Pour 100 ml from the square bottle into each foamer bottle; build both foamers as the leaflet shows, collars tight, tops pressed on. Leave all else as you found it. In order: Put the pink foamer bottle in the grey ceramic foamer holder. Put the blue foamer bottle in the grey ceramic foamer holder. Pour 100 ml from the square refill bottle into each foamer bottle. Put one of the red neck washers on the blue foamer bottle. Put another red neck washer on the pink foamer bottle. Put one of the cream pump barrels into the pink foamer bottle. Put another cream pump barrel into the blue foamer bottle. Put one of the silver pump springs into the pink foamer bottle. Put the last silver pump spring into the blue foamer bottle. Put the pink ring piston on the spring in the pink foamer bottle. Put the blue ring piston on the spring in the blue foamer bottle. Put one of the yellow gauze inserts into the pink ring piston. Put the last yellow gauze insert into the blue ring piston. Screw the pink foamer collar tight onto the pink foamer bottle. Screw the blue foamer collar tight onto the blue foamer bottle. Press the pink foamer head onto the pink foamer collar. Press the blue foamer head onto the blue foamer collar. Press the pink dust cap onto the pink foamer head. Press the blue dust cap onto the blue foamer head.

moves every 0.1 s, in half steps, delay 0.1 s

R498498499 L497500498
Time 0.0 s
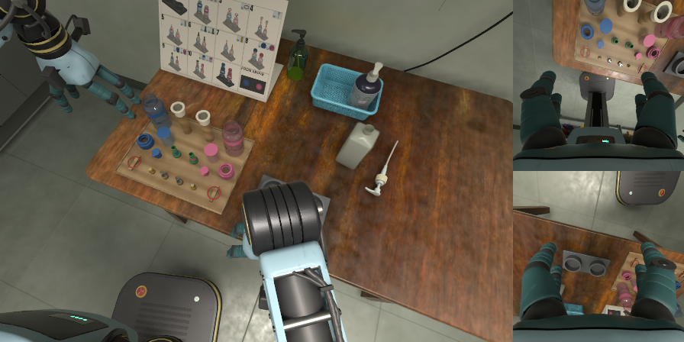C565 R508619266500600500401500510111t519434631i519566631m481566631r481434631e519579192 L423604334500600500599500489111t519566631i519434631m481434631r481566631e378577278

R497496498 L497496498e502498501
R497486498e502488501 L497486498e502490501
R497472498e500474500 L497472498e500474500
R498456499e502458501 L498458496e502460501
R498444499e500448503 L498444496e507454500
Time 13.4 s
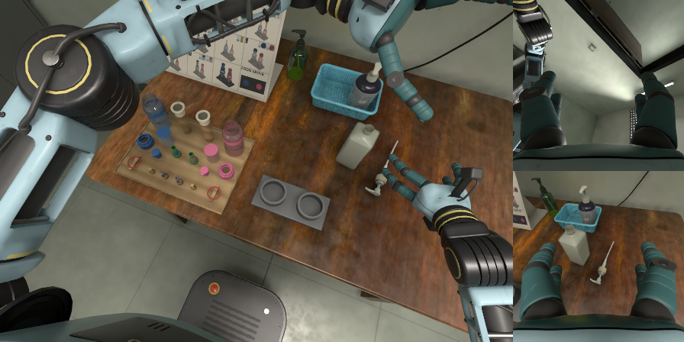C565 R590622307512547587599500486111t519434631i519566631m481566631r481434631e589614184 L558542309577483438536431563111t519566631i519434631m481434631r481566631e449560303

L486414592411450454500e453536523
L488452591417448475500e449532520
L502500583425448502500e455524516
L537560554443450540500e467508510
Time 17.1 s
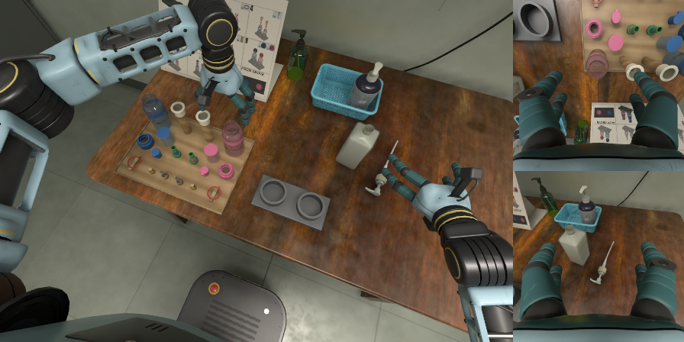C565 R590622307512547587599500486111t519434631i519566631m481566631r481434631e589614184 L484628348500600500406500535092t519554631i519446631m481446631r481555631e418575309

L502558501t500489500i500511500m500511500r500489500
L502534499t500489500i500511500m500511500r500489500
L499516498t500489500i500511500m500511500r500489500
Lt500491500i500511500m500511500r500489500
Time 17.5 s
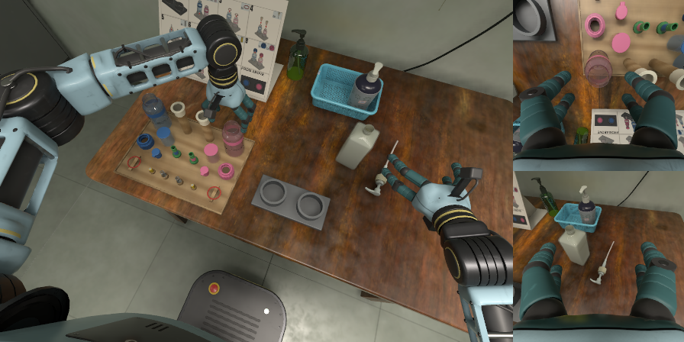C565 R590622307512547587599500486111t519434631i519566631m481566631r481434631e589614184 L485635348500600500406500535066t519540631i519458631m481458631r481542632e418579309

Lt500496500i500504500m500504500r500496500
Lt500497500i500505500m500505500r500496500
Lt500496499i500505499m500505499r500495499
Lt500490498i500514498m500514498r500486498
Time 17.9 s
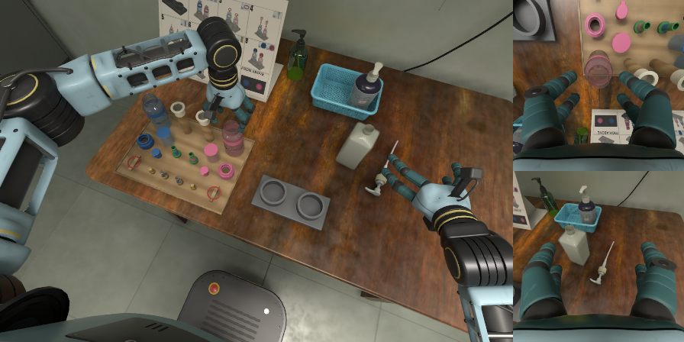C565 R590622307512547587599500486111t519434631i519566631m481566631r481434631e589614184 L484636348500600500406500535053t519534631i519465631m481465631r481536631e418579309

Lt500497499i500505499m500505499r500495499
Lt500503500i500498500m500498500r500502500
hold
hold
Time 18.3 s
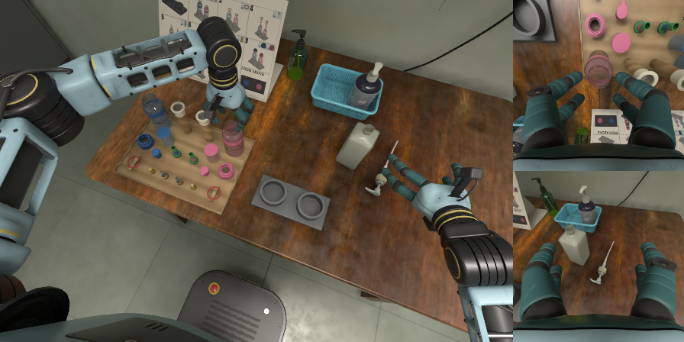C565 R590622307512547587599500486111t519434631i519566631m481566631r481434631e589614184 L484635348500600500406500535048t519533630i519468631m481468631r481532631e418579309

hold
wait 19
L499512498500502500500t500498500i500504500m500504500r500496500
L499526498t500493500i500510499m500510499r500490499
L499538498t500498500i500503500m500503500r500497500
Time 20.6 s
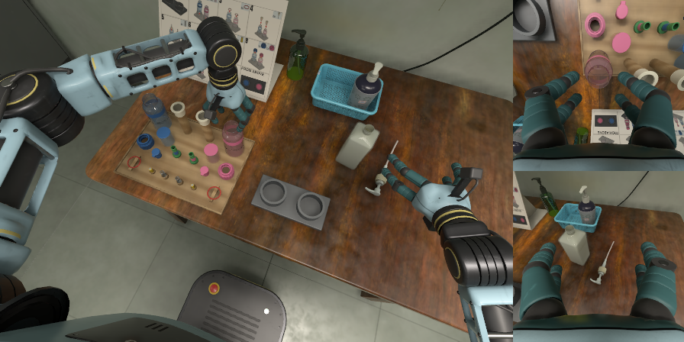C565 R590622307512547587599500486111t519434631i519566631m481566631r481434631e589614184 L485636348500600500406500535048t519533631i519468631m481468631r481532631e419580309

L499540498t500493499i500510498m500510498r500490498
L499540498t500498500i500503500m500503500r500497500
L498536501t500493499i500510498m500510498r500490498
L498526501t500501501i500496501m500496501r500503501
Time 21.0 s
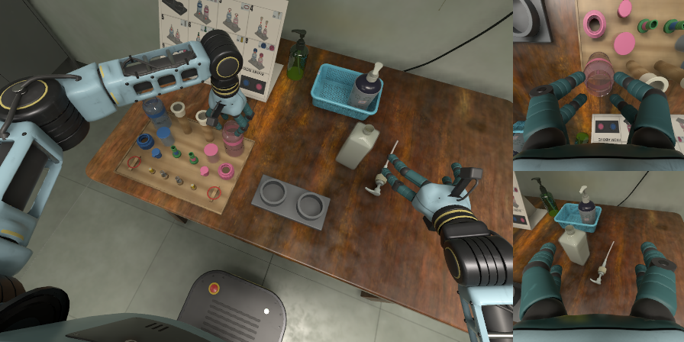C565 R590622307512547587599500486111t519434631i519566631m481566631r481434631e589614184 L485643348500600500407500536034t519527630i519476630m481476630r481524630e419583309

Lr500505501
hold
Lt500494501i500505501m500505501r500495501
Lt500488500i500511500m500511500r500489500
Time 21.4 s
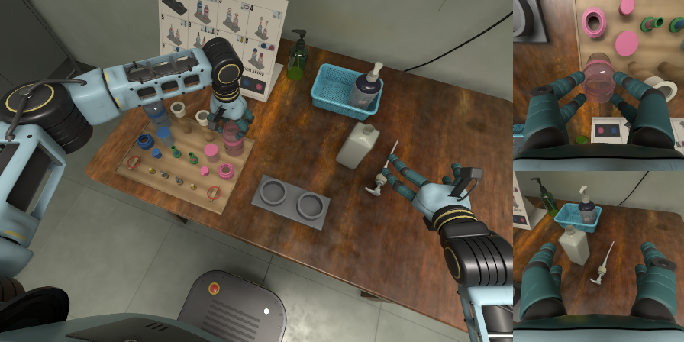C565 R590622307512547587599500486111t519434631i519566631m481566631r481434631e589614184 L485646349500600500407500536036t519526631i519474631m481474631r481526631e419584309

Lt500487500i500512500m500512500r500488500
Lt500497499i500503499m500503499r500497499
Lt500495498i500509497m500509497r500491497
Lt500489495i500518493m500518493r500483493
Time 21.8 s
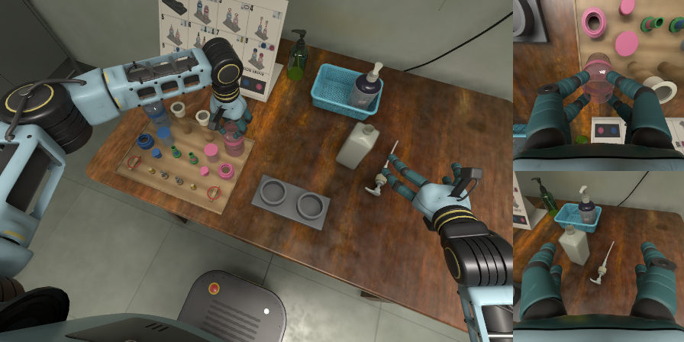C565 R590622307512547587599500486111t519434631i519566631m481566631r481434631e589614184 L485646349500600500407500536022t519519632i519480631m481480631r481519631e419583309

L499494498t500486494i500522491m500522491r500479491
L499474496
L503452495
L523434478500494500500
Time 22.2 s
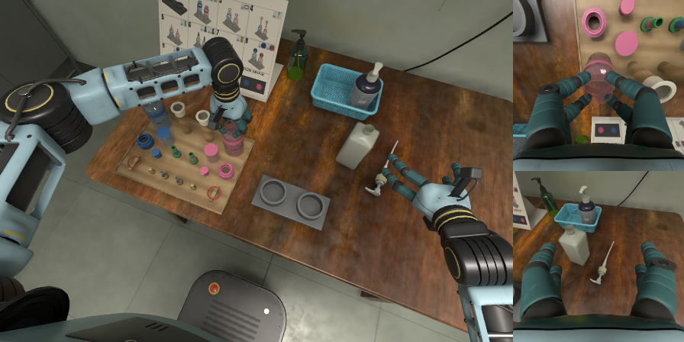C565 R590622307512547587599500486111t519434631i519566631m481566631r481434631e589614184 L485644349500600500407500536018t519517630i519482631m481482631r481517630e419582309

L547434461500486500500e529468506
L576448441498478501500
L591466428498474501500
L601480421498470501500
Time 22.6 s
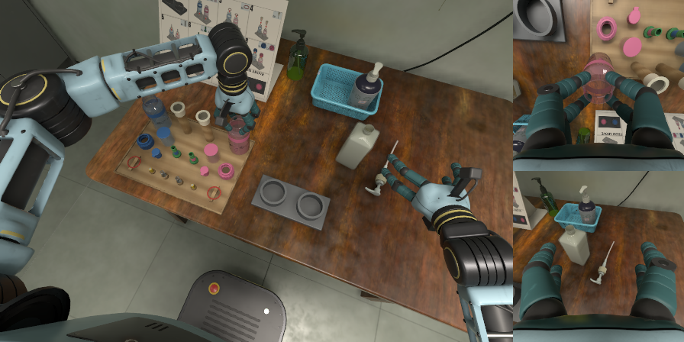C565 R590623307512547587599500486111t519434631i519566631m481566631r481434631e589615184 L493634342500600500404500528018t519517630i519482631m481482631r481517630e426578309

L605486418500470500500
L605486418500470500500
L604486416499470498500
L604486416499470498500e589492475
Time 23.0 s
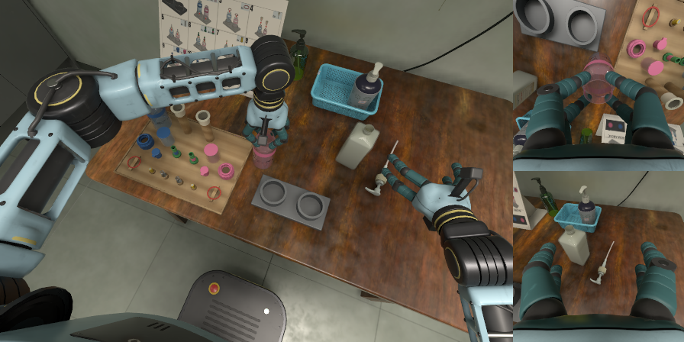C565 R590622307512547587599500486111t519434631i519566631m481566631r481434631e589615184 L512631329499600500401499510018t519517630i519482631m481482631r481517630e440578308

L603486419499470498500e591490468
L600486422499472498500e597490462
L591488428501474498500e588496459
L570502443501480498500e572500463
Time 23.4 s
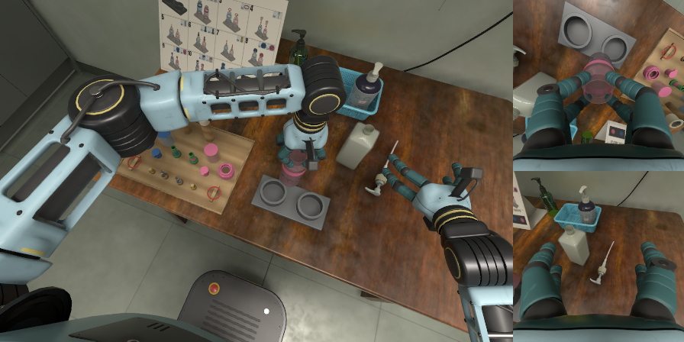C565 R590623307513547587599500486111t519434631i519566631m481566631r481434631e589615184 L530629315500600499400500493018t519517630i519482631m481482631r481517630e456576302

L547512461501486498500
L521516479
hold
hold
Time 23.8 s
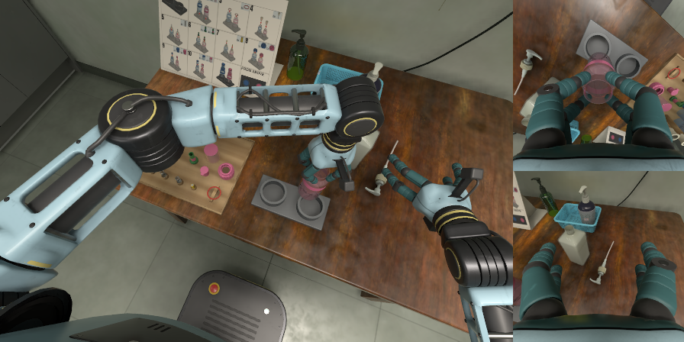C565 R590622307512547587599500486111t519434631i519566631m481566631r481434631e589614184 L538631309500600500401500485018t519517630i519482631m481482631r481517630e462577298

L498498499500500500500
L498498499
hold
hold
